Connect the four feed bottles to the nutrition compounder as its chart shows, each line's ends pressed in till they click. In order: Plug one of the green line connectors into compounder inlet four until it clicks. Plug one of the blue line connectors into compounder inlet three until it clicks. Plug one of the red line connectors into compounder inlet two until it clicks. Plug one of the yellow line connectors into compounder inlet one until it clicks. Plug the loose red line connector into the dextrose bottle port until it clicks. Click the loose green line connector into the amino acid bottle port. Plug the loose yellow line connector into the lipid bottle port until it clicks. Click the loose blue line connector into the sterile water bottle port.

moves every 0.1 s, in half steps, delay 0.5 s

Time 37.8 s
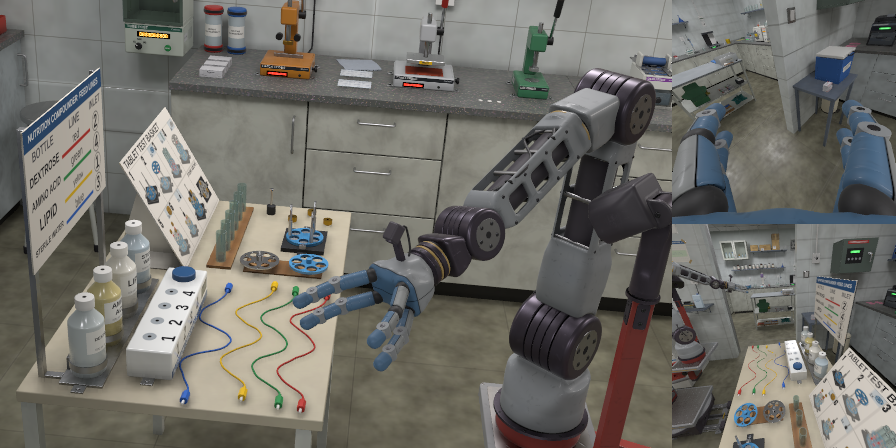C526 R511655496429530436436512576126t518426647i518574647m482574647r482426647e617605600

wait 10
B502500495
B506500483
B512500466
B518500451
B523501440
B525503433
B525504431
B523504433
B520505441
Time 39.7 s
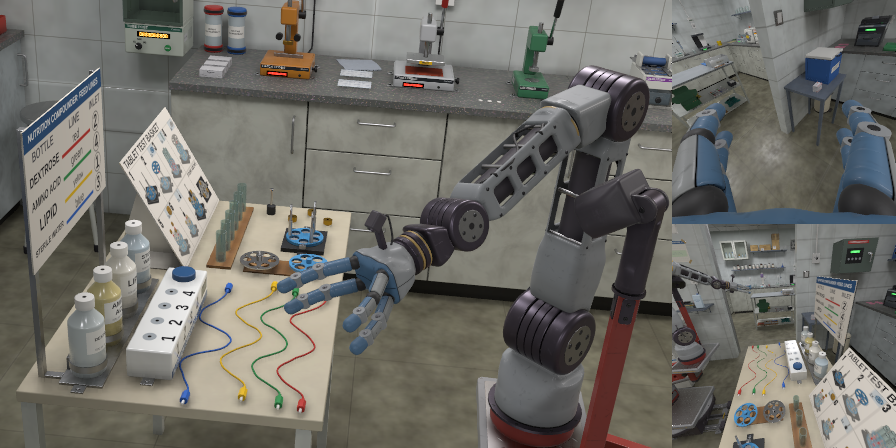C526 R502655509425530441441512580126t518426647i518574647m482574647r482426647e616605604

B515505453
B510503468
B505501485
hold
hold
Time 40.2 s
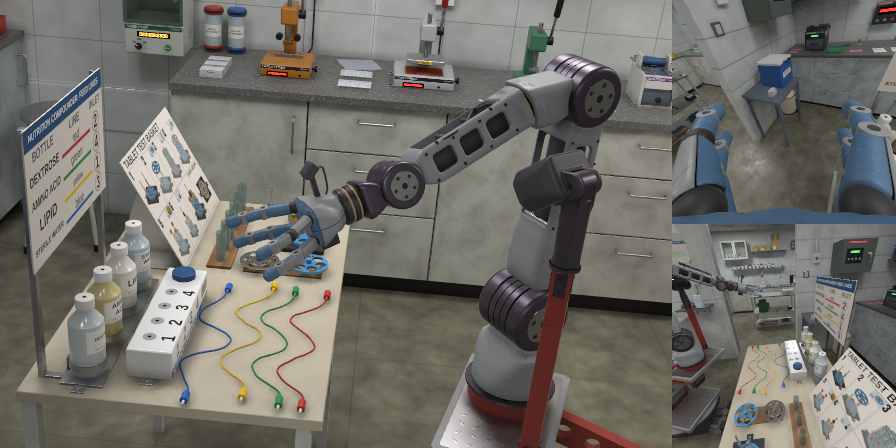C526 R475655556413530460462513592126t518426647i518574647m482574647r482426647e609605620

hold
hold
hold
R501504499504498499500
R503520497513494496500
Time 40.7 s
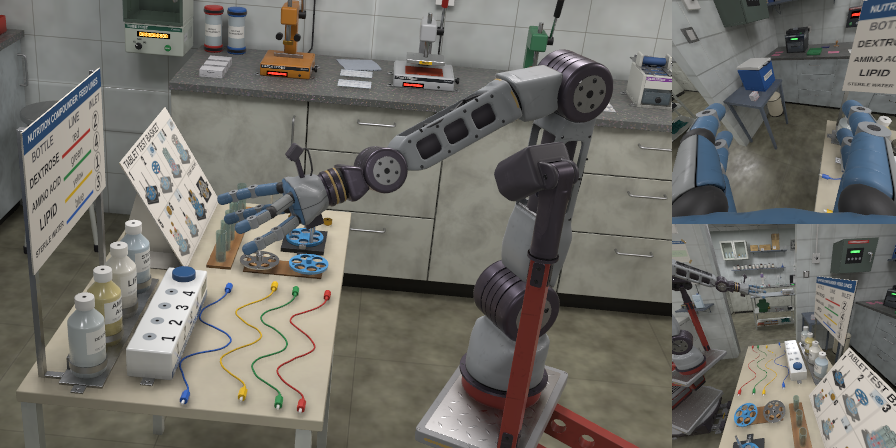C526 R469655572410530467470513595126t518426647i518574647m482574647r482426647e607605627

R509542497526488489500
R516564496540480484500
R526578495551470482500
R533588497557462479500
R541590503556458478500
R544584506550456477500
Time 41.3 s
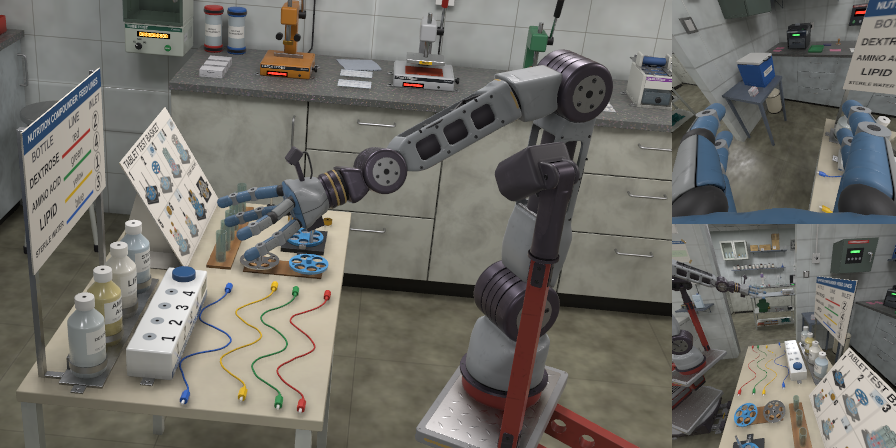C526 R470658572412534467467507594126t518426647i518574647m482574647r482426647e607605627

R544570508543458479500
R538554508535466481500
R528534507523476487500
R514518503510486493500
hold
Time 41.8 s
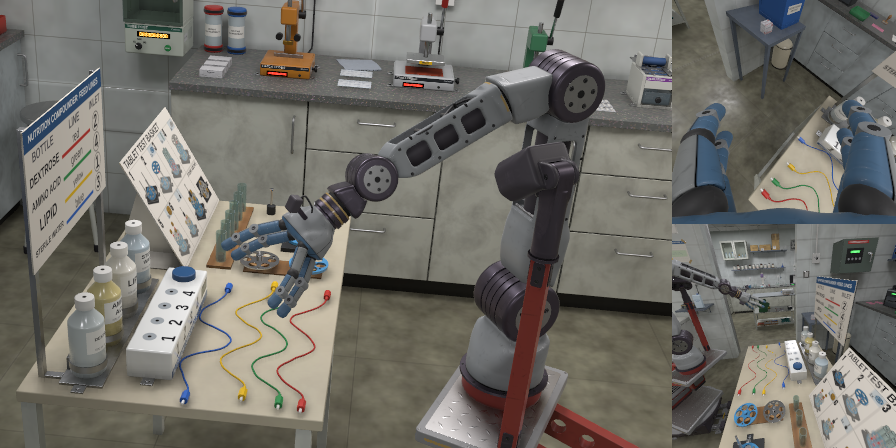C526 R479680571431564465438473574126t518426647i518574647m482574647r482426647e603605625

R500502500501500499500
R500500500
hold
R501502501501492501500t500503500i500497500m500497500r500503500
R504512504507476504500t500507500i500494500m500494500r500506500
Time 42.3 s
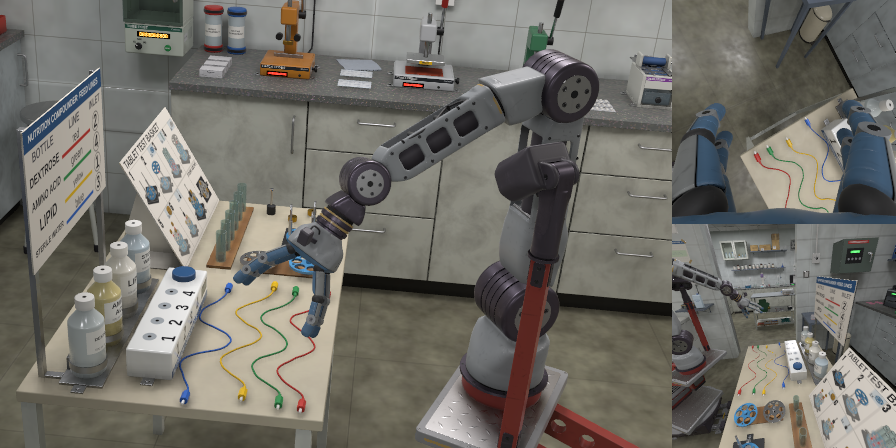C526 R487691573448578467420467550126t518426647i518574647m482574647r482426647e600605624

R507522507513462507500t500509500i500491500m500491500r500509500
R507528510515450510500t500510500i500490500m500490500r500510500
R508530512518444510500t500509500i500489500m500489500r500511500
R510534513521438513500t500507500i500489500m500489500r500511500
R512538516521430516500t500505500i500489500m500489500r500511500
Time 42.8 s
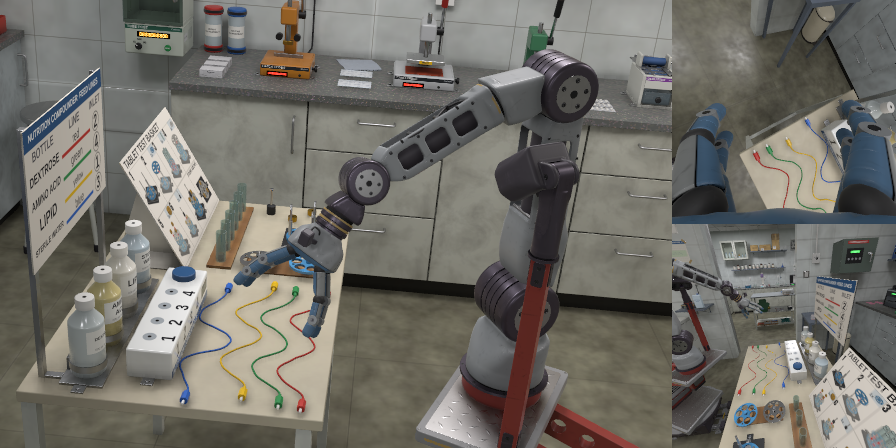C526 R487692573449579466418466546126t518428647i518572647m482572647r482428647e600605624

R511540520521424516500t500505500i500489500m500489500r500511500
R509542522521420516500t500506500i500489500m500489500r500511500
R509544522522418518500t500507500i500489500m500489500r500511500
R509544524522416518500t500508500i500489500m500489500r500511500
R506542524522416518500t500509500i500489500m500489500r500511500
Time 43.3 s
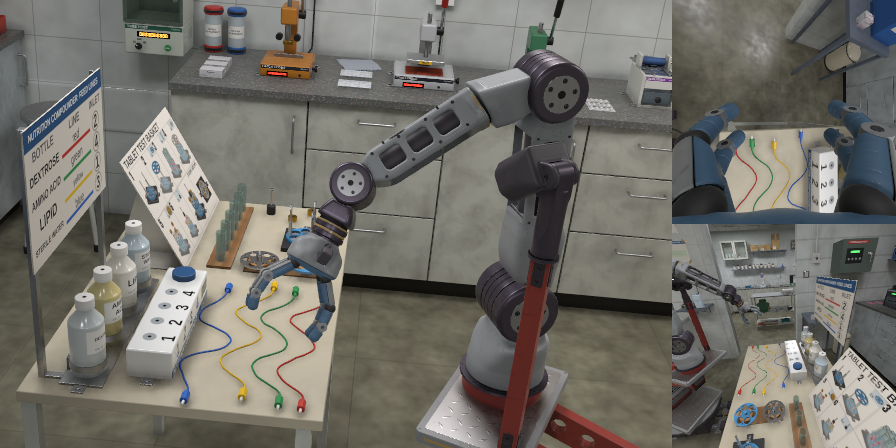C526 R490700576460580456412454496097t518442647i518556647m482556647r482444647e596605623

R505544526522416518500t500509500i500488500m500488500r500512500
R505542523521416516500t500509500i500488500m500488500r500512500
R504542524519418518500t500509500i500488500m500488500r500512500
R499542525519418518500t500510500i500494500m500494500r500506500
R499542525521418519500t500510500i500494500m500494500r500506500
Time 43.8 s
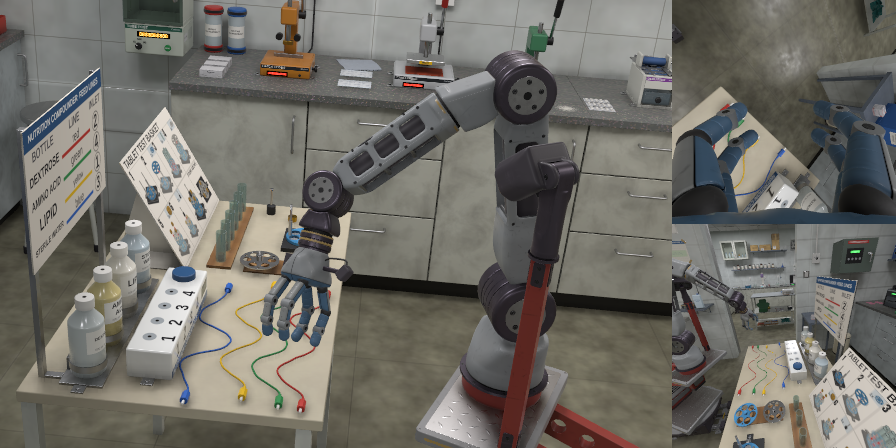C526 R493711581483585450449449431071t518452647i518539647m482539647r482461647e583606622

R496540523521416519500t500511500
R498538521519416518500t500506500
R495540521521418516500t500506500
R494538520521418519500t500503499i500496499m500496499r500504499
R494538517519418518500t500507498i500491497m500491497r500509497
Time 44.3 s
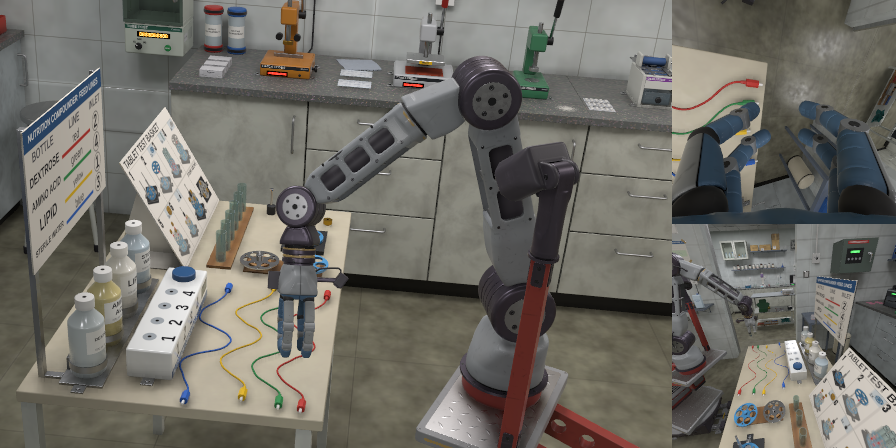C526 R494723588503592461522462410041t518467647i518525647m482525647r482475647e569609621

R494538517519418518500t500502500i500500499m500500499r500500499
R493538513518424516500i500503501m500503501r500497501
R495536510515436513500
R497532506510456510500
R498524504505478506500i500501500m500501500r500499500
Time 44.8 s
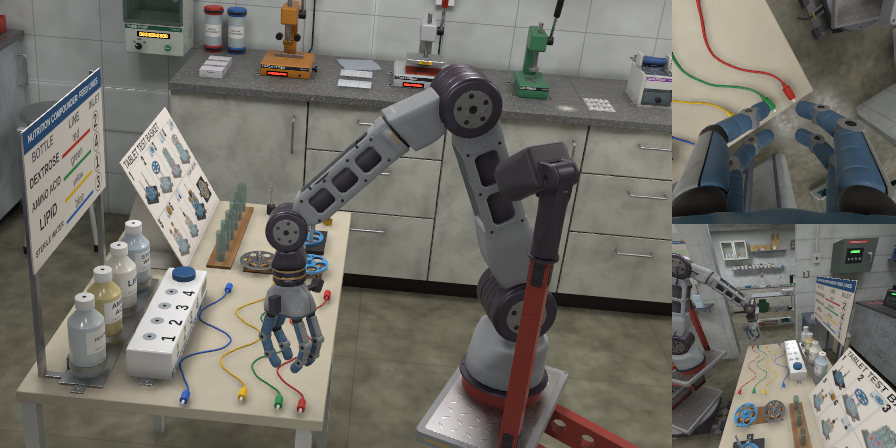C526 R493734595508598484585485449026t518478647i518520647m482520647r482480647e560612617

R499516501
R500508500
hold
hold
hold
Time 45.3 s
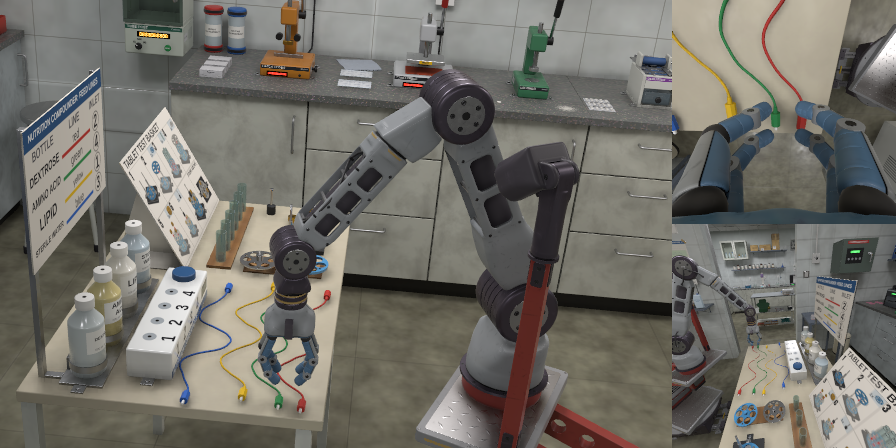C526 R491743598500600499600500501026t518479647i518521647m482521647r482479647e556614614

hold
R490520501500506500500
R480538502499512501500
R483542502
R493534501500504500500
R497530500
R500522500
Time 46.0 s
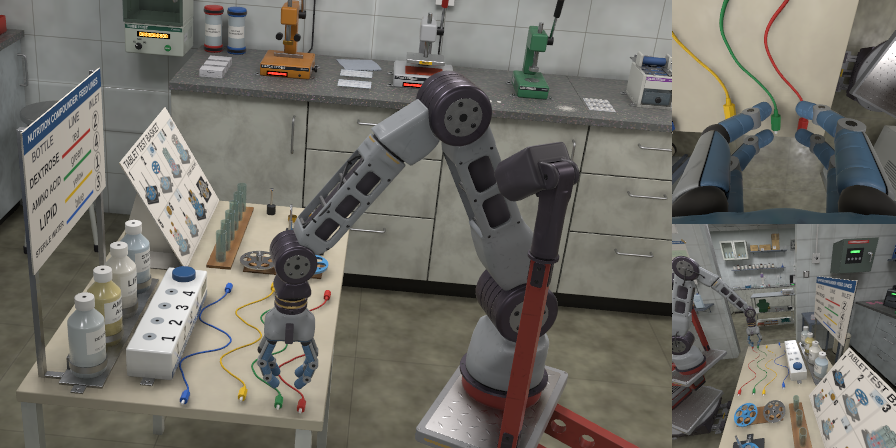C526 R491745598500600500600500502026t518479647i518521647m482521647r482479647e555614613

hold
R500506500
hold
hold
Rt500504500i500497500m500497500r500503500
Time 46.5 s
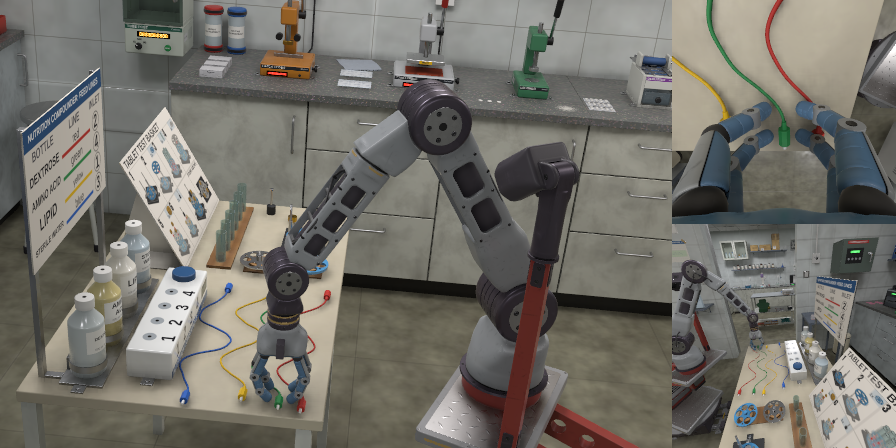C526 R488754598500600500600500496026t518479647i518521647m482521647r482479647e546619612

R500508500t500505500i500495500m500495500r500505500
Rt500505500
Rt500505500i500495500m500496500r500505500
Rt500505500i500496500m500496500r500504500
Rt500505500i500496500m500496500r500504500
Rt500505500i500496500m500496500r500504500
Rt500505500i500496500m500501500r500499500
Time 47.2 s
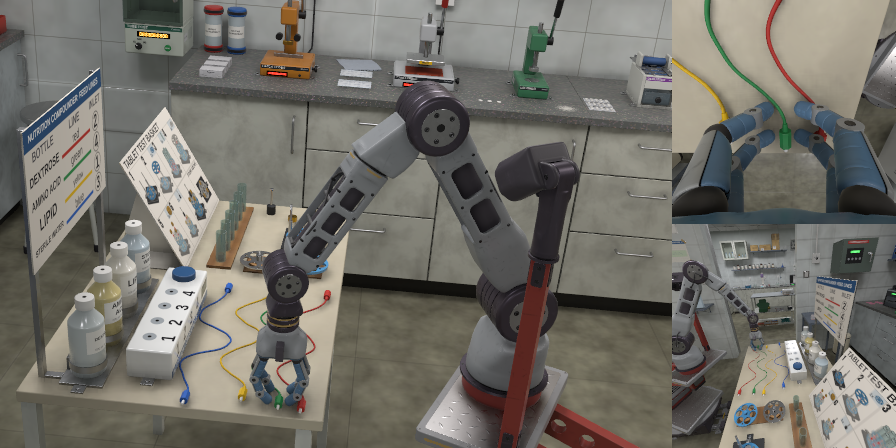C526 R488755598500600500600500496020t518482647i518518646m482519646r482482646e546619612

Rt500505500i500496500m500501500
Rt500506500i500495500r500499500
hold
Rt500505500i500495500
Rt500506500i500495500
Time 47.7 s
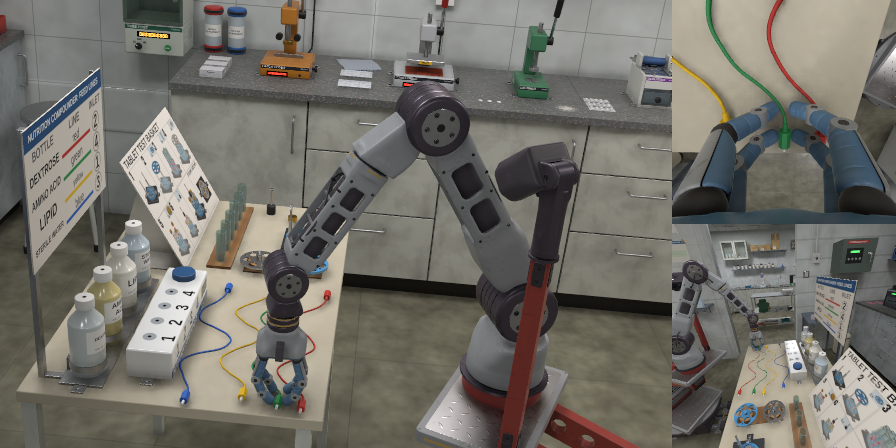C526 R488754598499600500600501497009t518488647i518513646m482515647r482486647e546619612

Rt500506499i500494500
Rt500507499i500493499
Rt500504499i500496499m500499500r500501500
Rt500513494i500483492m500486495r500514495
Rt500522487i500471482m500473487r500527486
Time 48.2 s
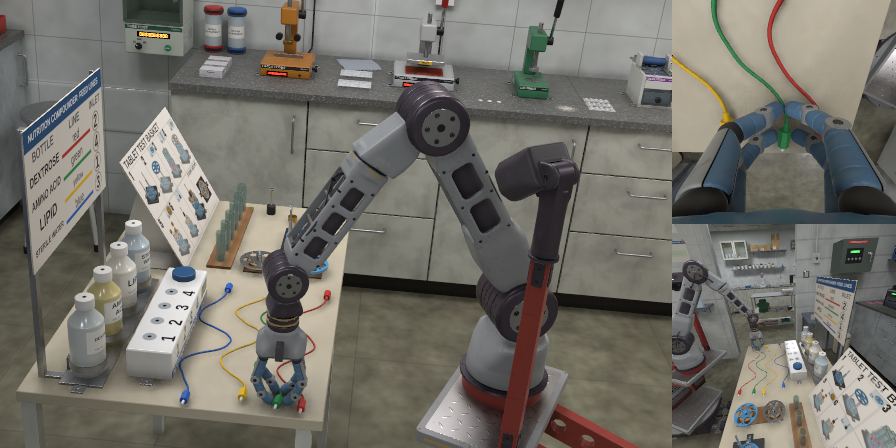C526 R488754598499600500600501496000t518493647i518509647m482516646r482485647e546619612

Rt500528483i500463475m500466481r500534480
Rt500526484
Rm500468482
hold
hold
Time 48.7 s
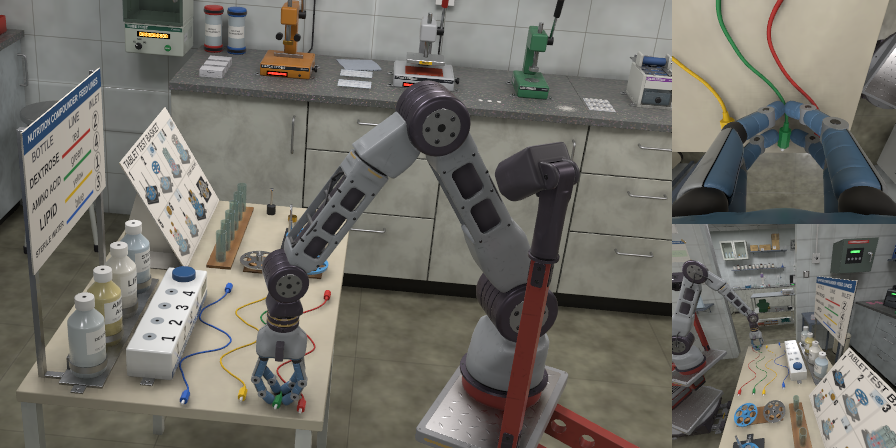C526 R488754598500600500600500496000t519495648i518508648m482514646r482487646e546619612

R501502501i500465477
R501490501
R496470507504498502500
R484448515511494506500
R472436526521488511500
R464430537531484512500
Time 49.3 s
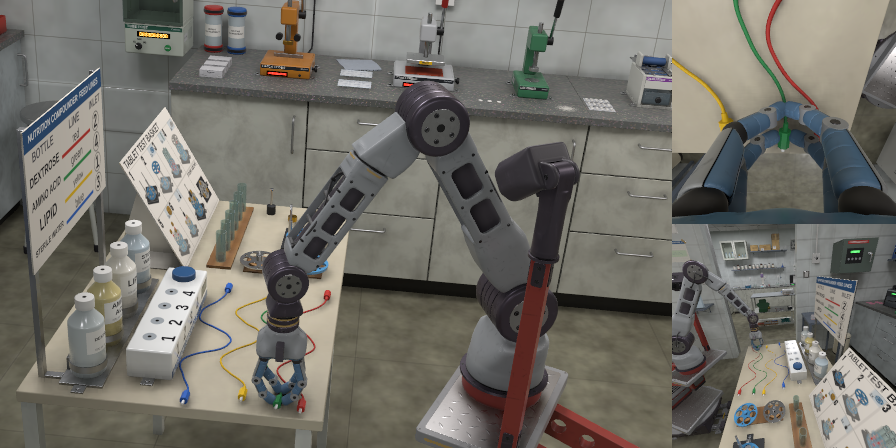C526 R488755598500600500600500496000t519497646i518506646m482513645r482488645e546619612

R458432545536482515500
R453440550538480517500
R453452555538480517500
R452468559538480517500
R451478565538482517500
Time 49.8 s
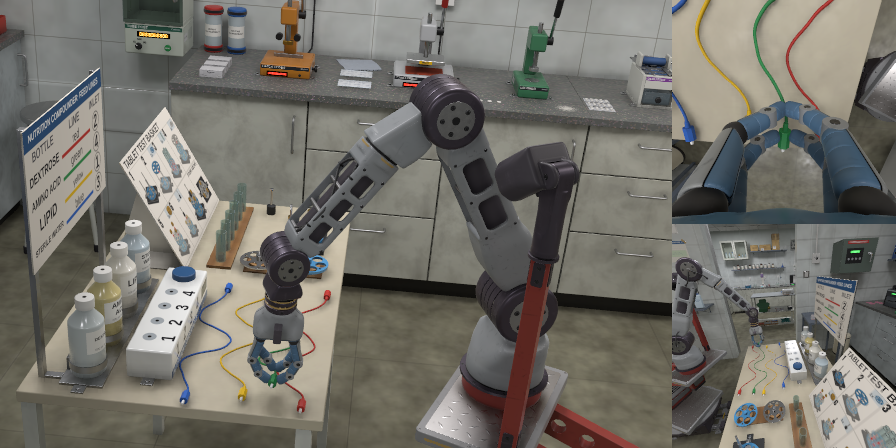C526 R484743603494599511600505503000t519497646i518506647m482513645r482488645e552616612

R451482565538482517500
R453482564538480517500
R453484564538480517500
R453486564538480517500
R454486562538480517500
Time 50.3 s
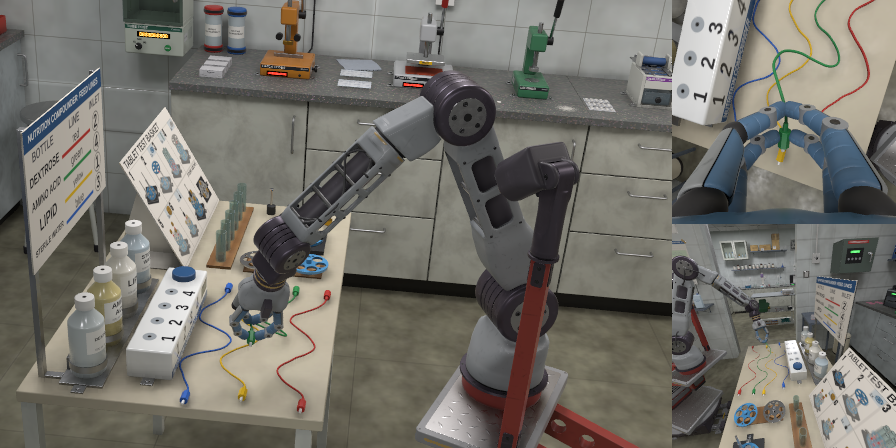C526 R471730619476589540596515524000t519497646i518506647m482513645r482488645e556614612

R456486564538480517500
R456488564538480517500
R454490562538480517500
R457492562538480517500
R456498561538480517500
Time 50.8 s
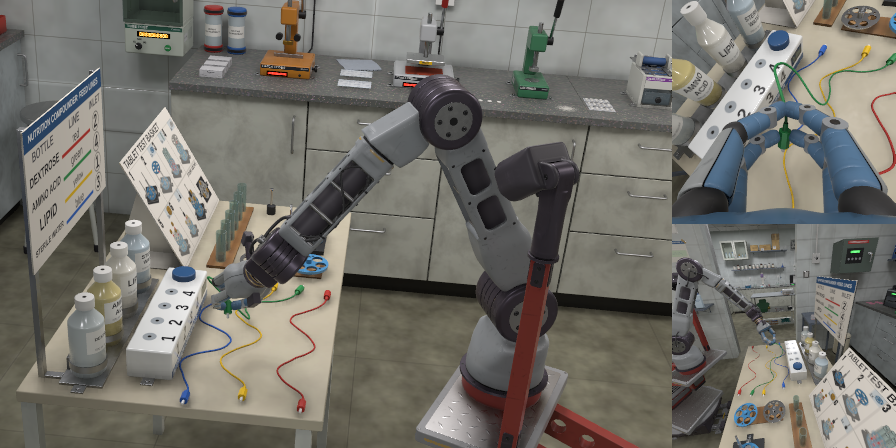C526 R457724636455566560587517546000t519497646i518506647m482513645r482488645e551616613

R450504555536480518500
R443514548536480518500
R438522542538480517500
R444530534533482515500
R454534524525484512500
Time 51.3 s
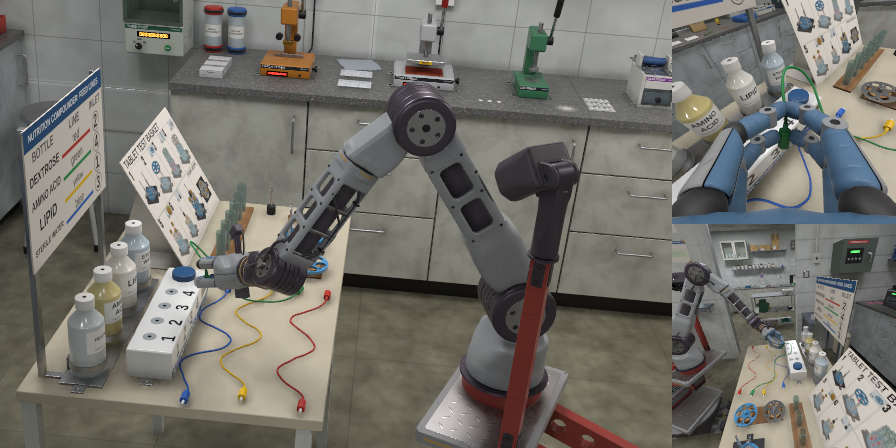C526 R445720653436536568575510565000t519497646i518506647m482513645r482488645e542621616

R473530515515490508500
R487524507507496504500
R499514501
hold
hold
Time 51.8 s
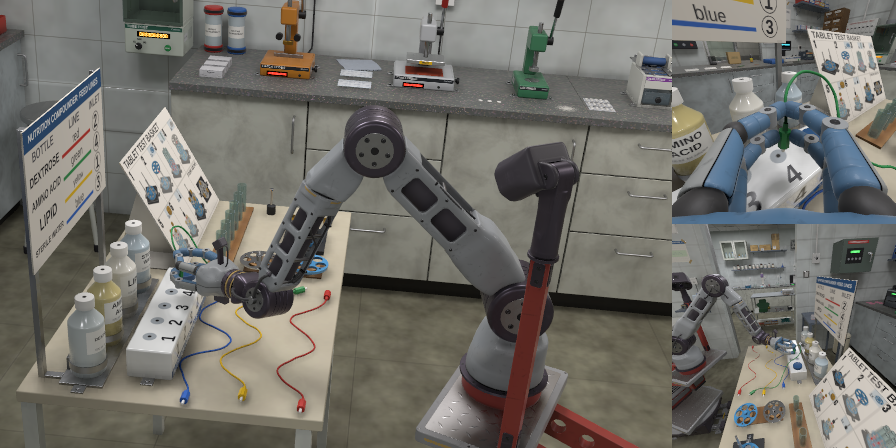C526 R429724664422505562562498578000t519497646i518506647m482513645r482488645e523635624

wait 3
R496504496
R495508491
R497510494
R500510497
R500512500
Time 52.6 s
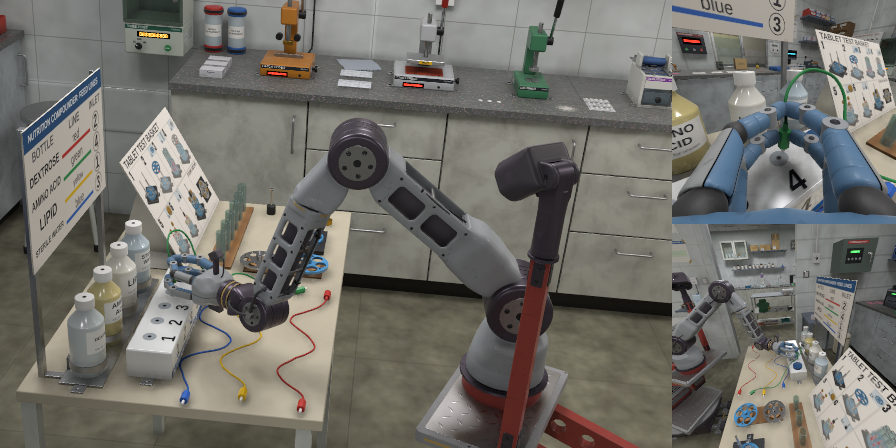C526 R427728665420500560560495580000t519497646i518506647m482513645r482488645e517643627

R500512500
R500514500
R500514500
R500512500
hold
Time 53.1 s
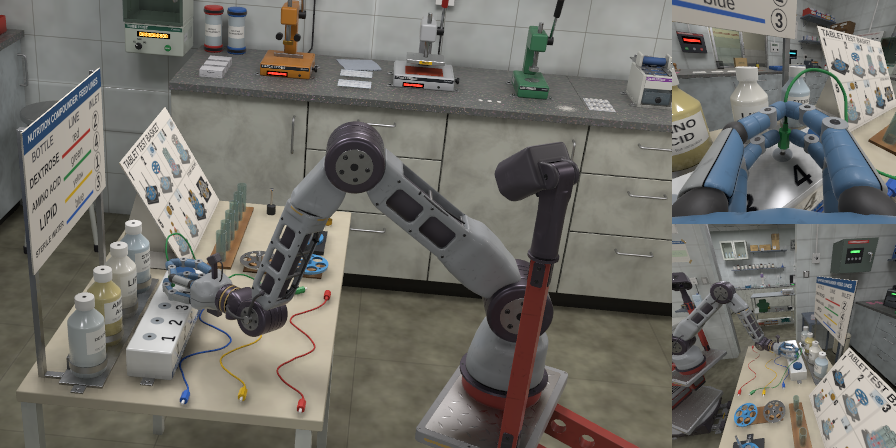C526 R426730664420500560560495580000t519497646i518506647m482513645r482488645e515644626

hold
R500512500
R500518500
R501524499
R503526500
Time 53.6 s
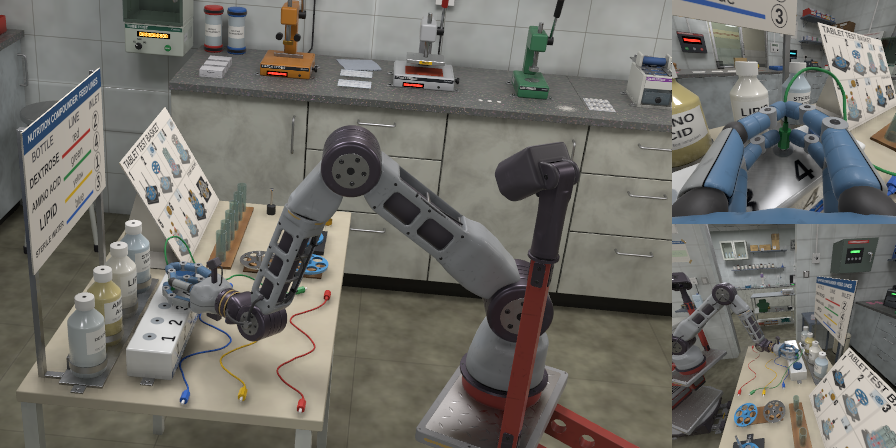C526 R426732664420500560560495580000t519497646i518506647m482513645r482488645e514646626

R501522501
hold
hold
R501510501t500523486i500466478m500470483r500531483
R501502501t500511492i500479487m500480490r500520490
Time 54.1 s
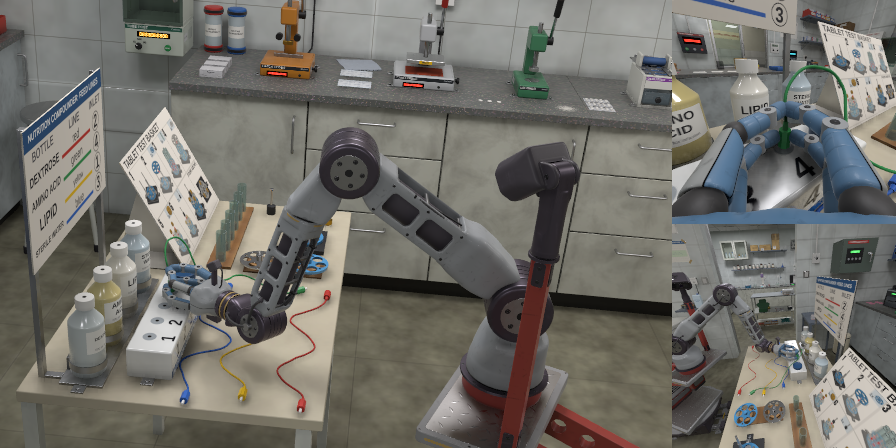C526 R426733664420499560560495580000t519497646i518506647m482513645r482488645e513647626

R500500503t500493498i500501497m500497498r500502498
Rt500485500i500514500m500508501r500492501
Rt500483501i500515501m500509502r500491501
Rt500488501m500509502r500492501
Rm500504501r500496501
Rm500501500r500499500
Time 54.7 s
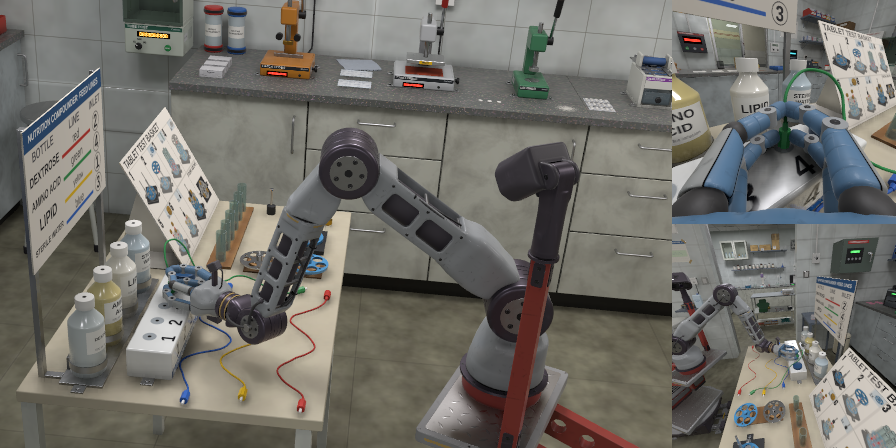C526 R426733664420499560560495580000t519497646i518506647m482513645r482487646e513647626

Rr500501500
Rt500501501m500499500
R504498496
R513496490
R523492481496502501500
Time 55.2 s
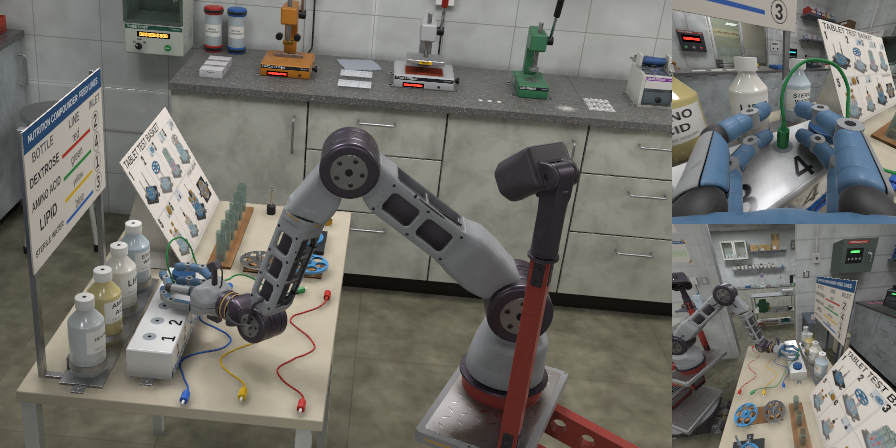C526 R426733664420500560560495580026t519478646i518521646m482522647r482478647e513647626

R535484473489512505500
R542474466477524511500
R542468463464536514500
R541468459457544516500
R534474452454546518500
R524484444453546520500
R513494438453548520500
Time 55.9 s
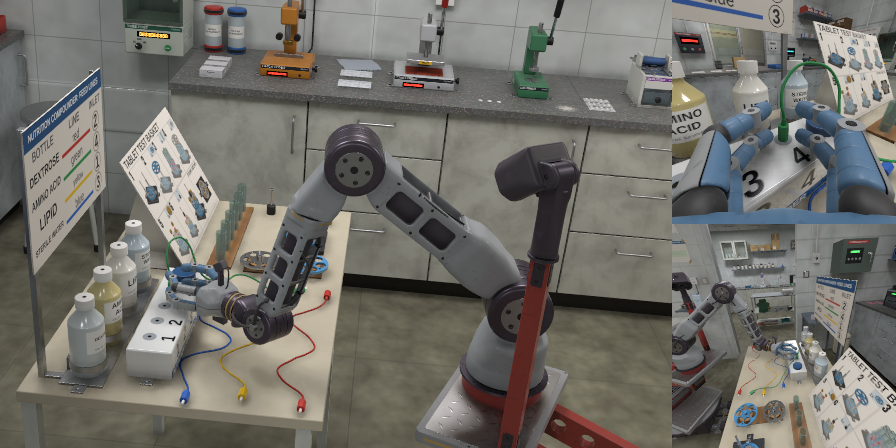C526 R431732661422501563563499578025t519479647i518521646m482521647r482479646e516644622

R508500432453548517500
R505506429453546517500
R505504429454546518500
R504506431454546518500
R505506432451546518500
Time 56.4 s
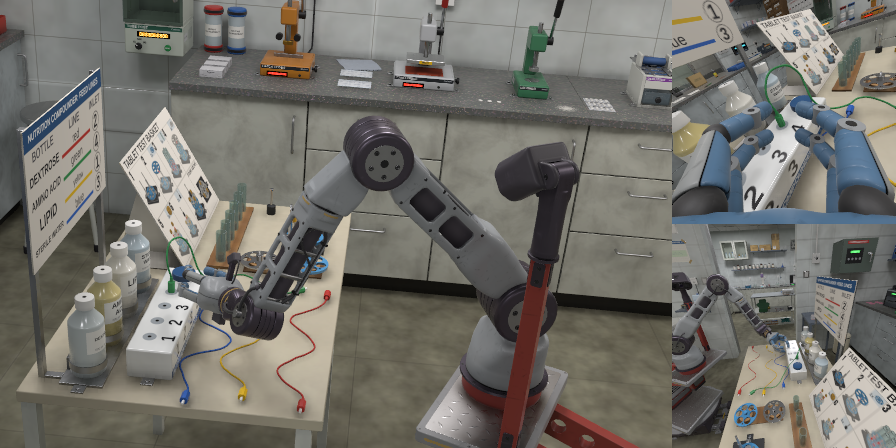C526 R442725650448519583583535544025t519479647i518521646m482521647r482479646e525635608

R505506432451544518500
R505506432454544518500
R508506432453546517500
R508508432453546517500
R506506434451546518500
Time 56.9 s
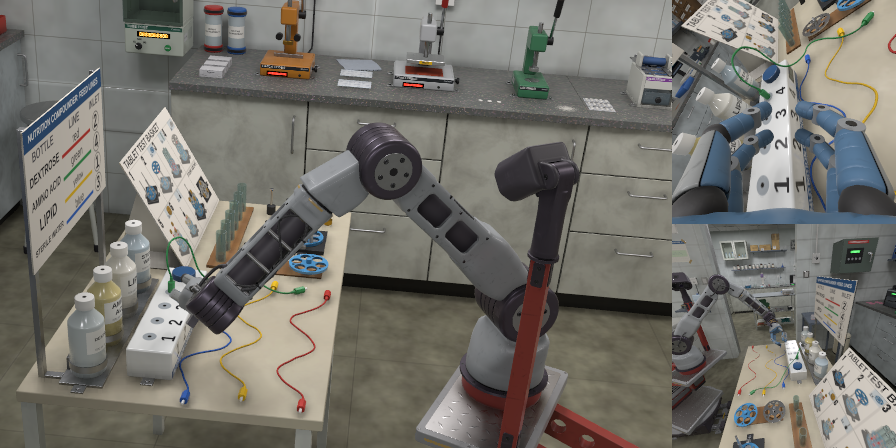C526 R444727631479550584582556487025t519479647i518521646m482521647r482479646e526636601

R506510434451546518500
R506512437453546517500
R507520444453544517500
R505534459453546517500
R505546476456544517500
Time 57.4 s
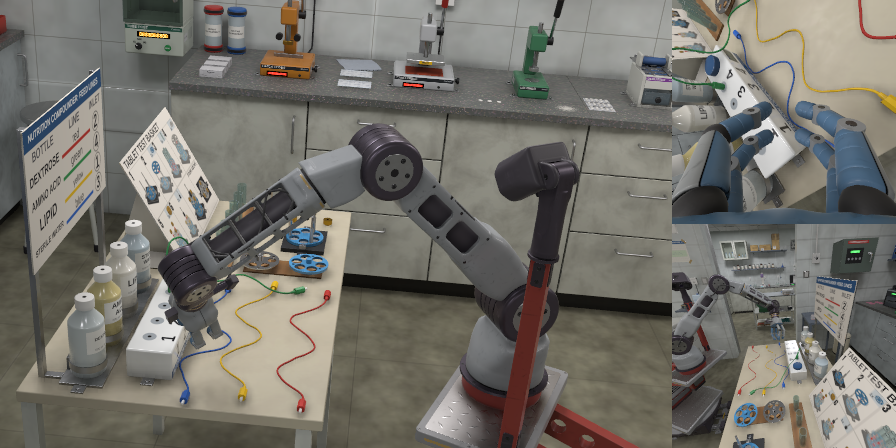C526 R447730612498580560555551434025t519479647i518521646m482521647r482479646e527636600

R503556492463536513500
R504550502473524509500
R501540504486512505500
R501522501
hold
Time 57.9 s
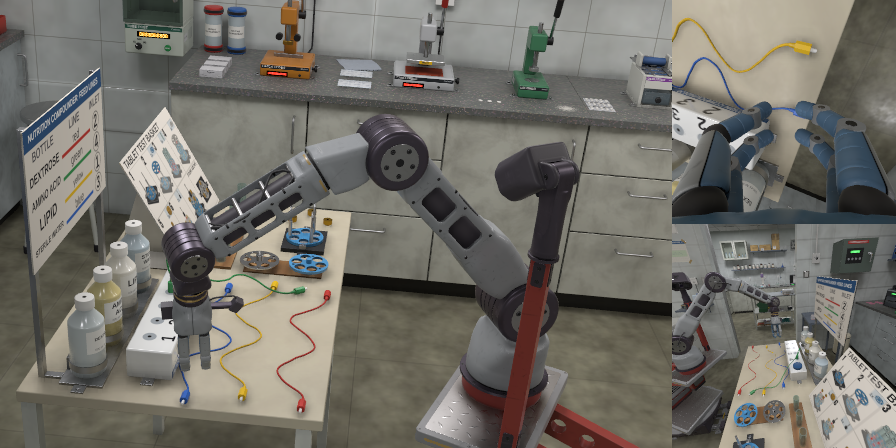C526 R448735594500598521514520403025t519479647i518521646m482521647r482479646e529632604

R501502501
hold
hold
hold
R487516501499502501500
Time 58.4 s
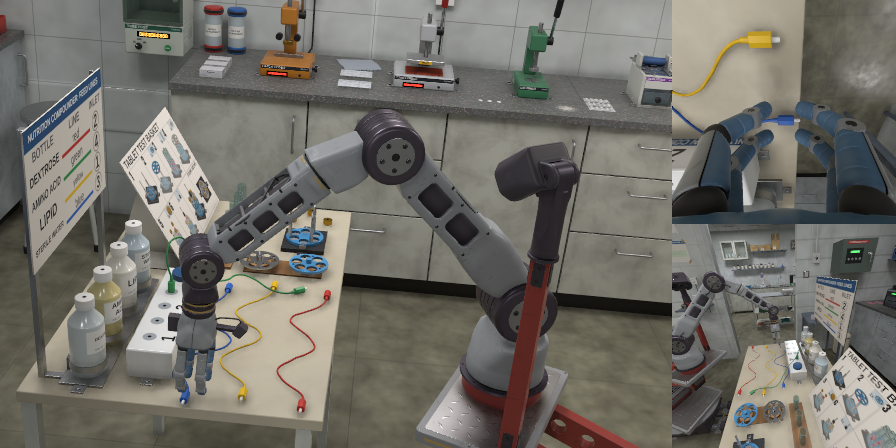C526 R449746592495600501494501400025t519479647i518521646m482521647r482479646e528632609

R476530501
R482534501
R497524500500502500500
R511516498500506500500
R521506496500512500500
R528500495500514500500
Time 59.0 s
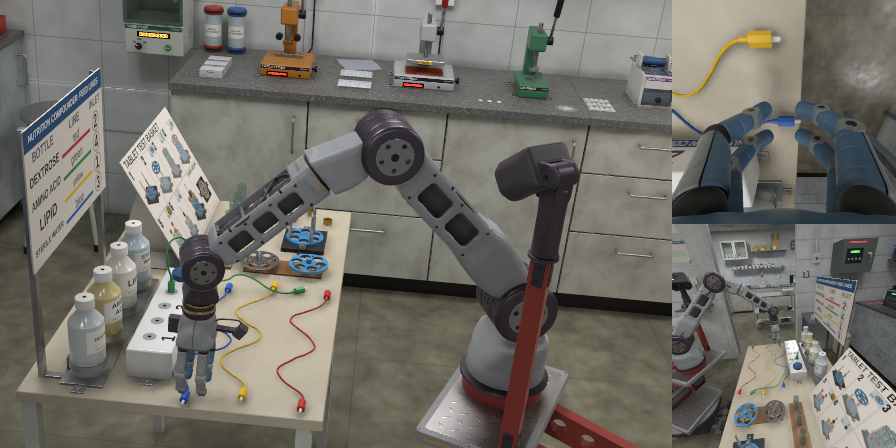C526 R448748593494600500494500400025t519479647i518521646m482521647r482479646e528633609

R530496497500514500500
R520484498500510500500
R508470500500500500500
R501474504501470499500
R501488510501440499500
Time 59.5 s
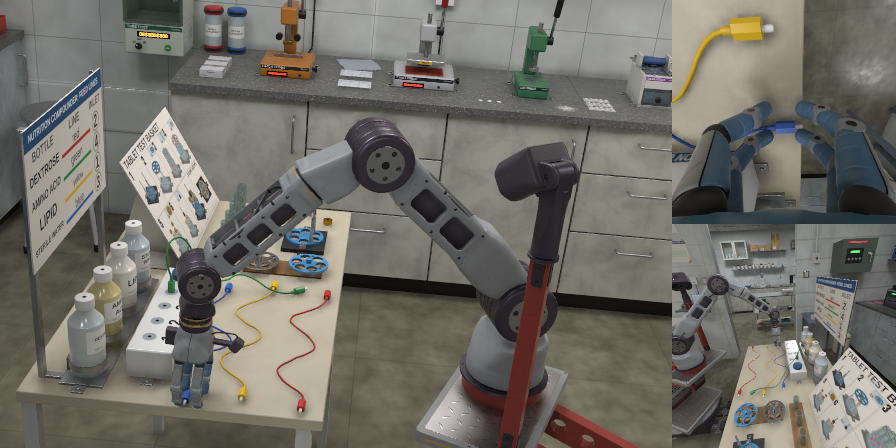C526 R448753592495600500489500401025t519479647i518521646m482521647r482479646e525635608

R504496513500426497500
R504496513503424497500
R500496511503426497500
R497496511501426499500
R497498511501424499500
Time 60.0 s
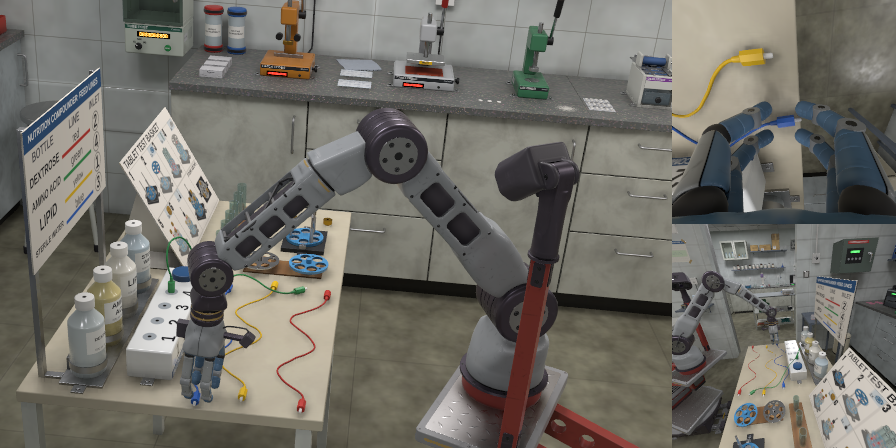C526 R452749592495600501491500400025t519479647i518521646m482521647r482479646e530631608

R498496510503424497500
R496496507503426497500
R493496507503426497500
R494496505502424496500
R493496504500430497500
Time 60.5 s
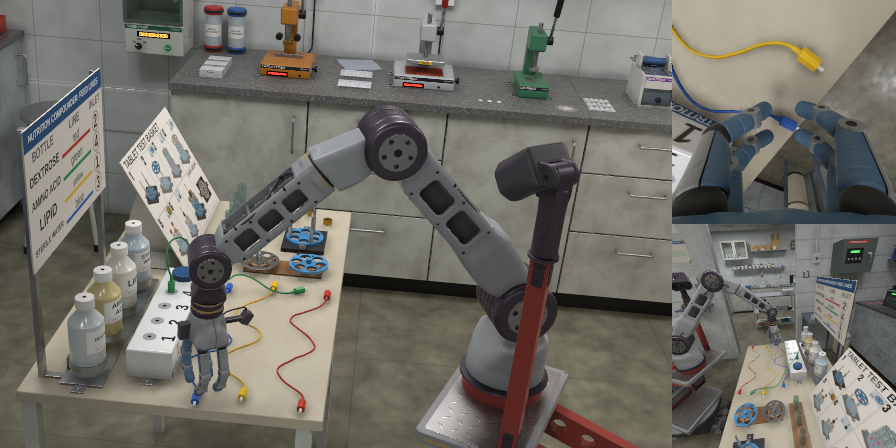C526 R452748595497600499556501417025t519479647i518521646m482521647r482479646e530631610

R496498501500456500500
hold
hold
R500500500500500500500
hold
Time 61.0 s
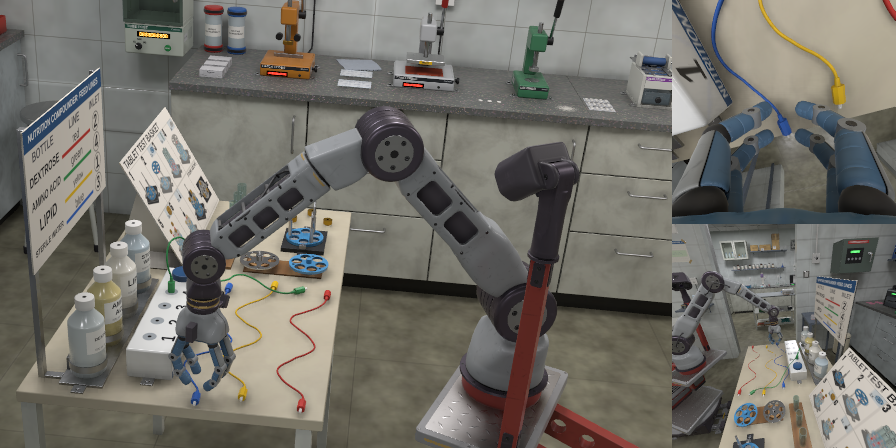C526 R451747597500600500596500473025t519479647i518521646m482521647r482479646e528632611

hold
R494514500501494499500
R490528498501488499500
R492534500500490500500
R497528500t500503500i500499500m500498500r500501500
R500522500t500506500i500495500m500495500r500505500
R500516500t500506500m500494500
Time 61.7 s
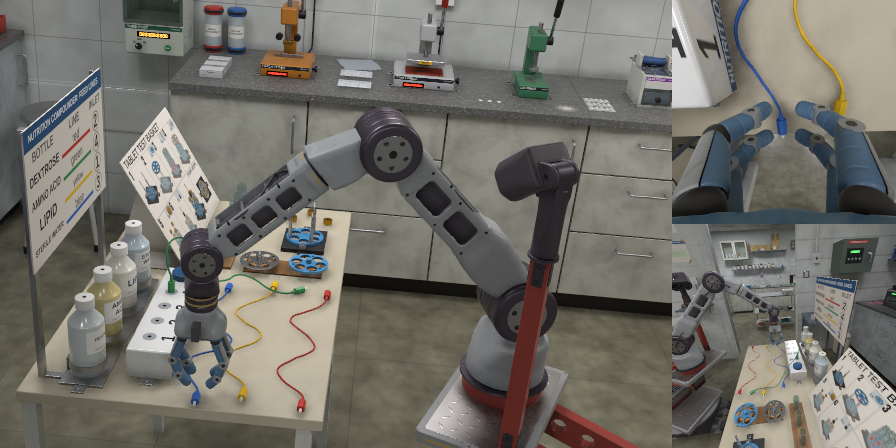C526 R451746598500600500600500492025t519479647i518521646m482521647r482479646e528632611

Rt500506500i500495500m500494500r500505500
Rt500506500i500495500m500494500r500505500
Rt500506500i500495500m500495500r500505500
Rt500506500i500495500m500499500r500501500
Rt500506499i500495500r500500499
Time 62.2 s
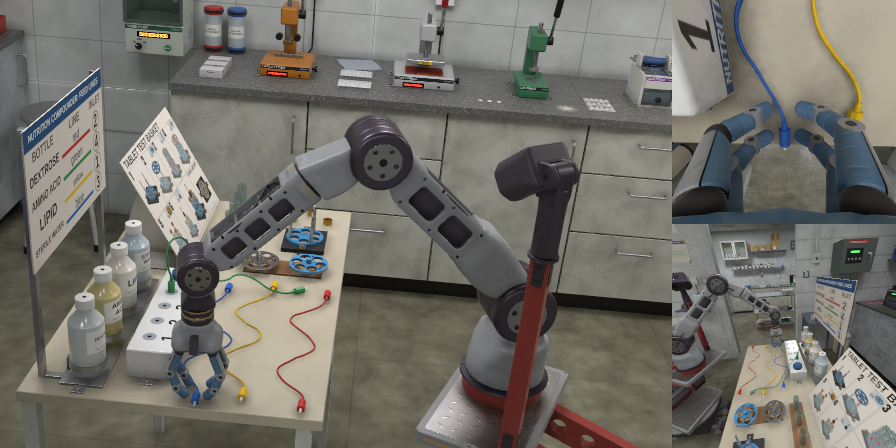C526 R449754597500600500600500498021t519482647i518520646m482519647r482480646e524636611

R500504500t500507499i500495500r500500499
Rt500506500i500495500
Rt500506500i500494500
Ri500493499
Ri500492498
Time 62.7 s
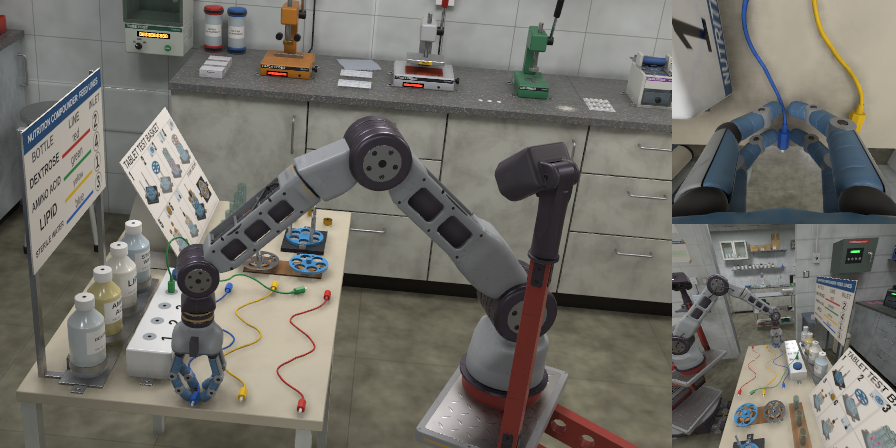C526 R449754598500600500600500498005t519491647i518512647m482514647r482485647e524636611

Rt500505498i500495498m500497499
Rt500514493i500482492m500484494r500514495
Rt500523486i500470482m500472485r500526487
Rt500528482i500462475m500465479r500534481
hold
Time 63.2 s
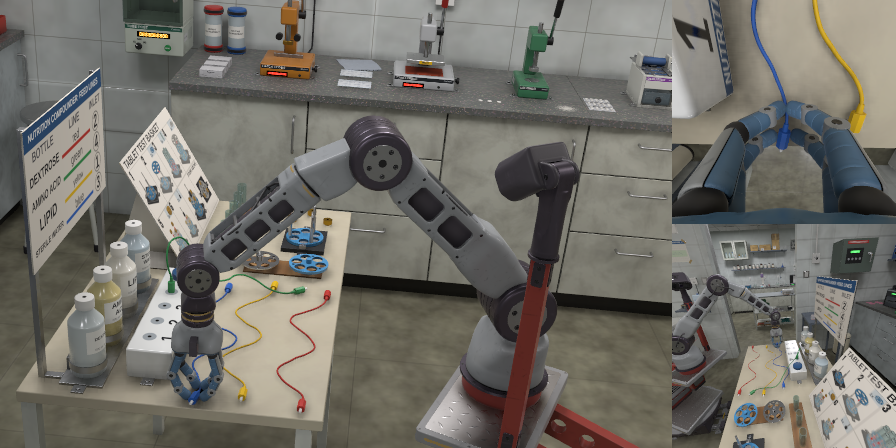C526 R449754597500600500600500498000t519496649i518510648m482515647r482484647e524636611

Rr500533481
hold
R503496500
R501486501
R497464506506496503500
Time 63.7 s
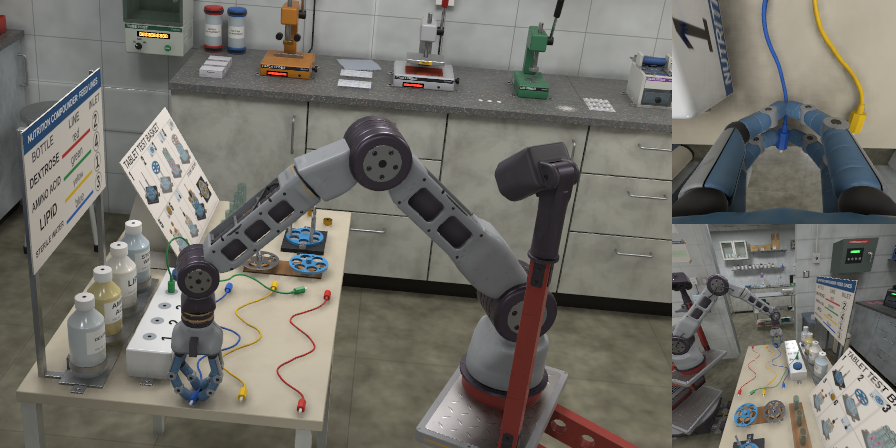C526 R449754598500600500600500498000t519497648i518508647m482511646r482486646e524636611

R490444512517490506500
R487430521528484512500
R482424531538480517500
R482428539543478520500
R480440546545476521500
R481454553545474521500
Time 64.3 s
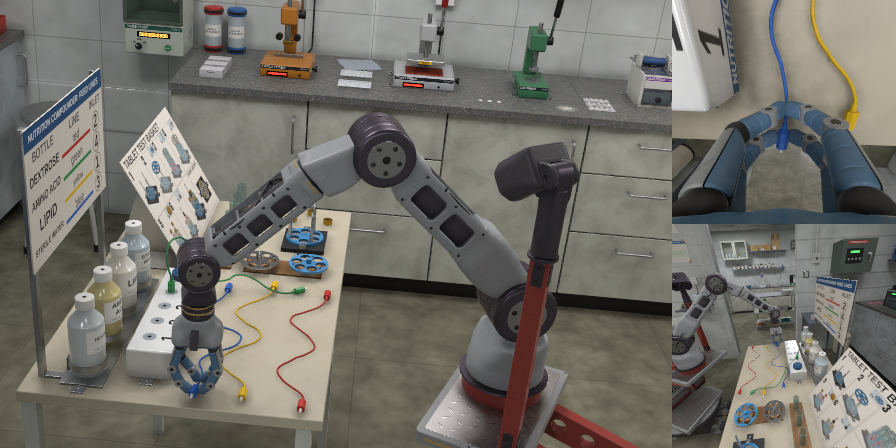C526 R449749599498600503600502500000t519497648i518508647m482511646r482486646e526634611

R484466559546476520500
R485474563546476520500
R485478563546474520500
R487480565547474521500
R490484565546474523500
